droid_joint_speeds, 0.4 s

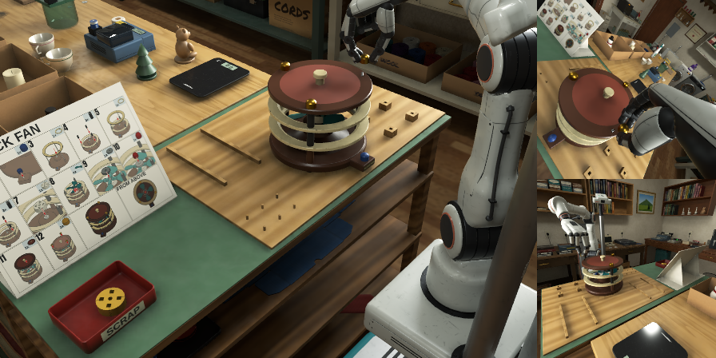R joints 40 -3 90 7 90 -94, 508 -210 247, 1 -1 -100, 92 39 1, 17, tips 21 48 176, 34 86 178, 9 87 177, -14 61 80, -31 60 72. Torso joints 305. Base. Camera -240 860 883, 56 -54 -62, -71 -70 -3

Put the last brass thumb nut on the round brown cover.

[0.00, 0.02, -0.02, -0.02, 0.04, -0.03, 0.98, 0.000, 0.000, 0.000, 0.000, 0.000, 0.000, 0.000, 0.000, 0.000, 0.000, 0.000, 0.000, 0.000, 0.000, 0.000, 0.000, 0.000, 0.000, 0.000]
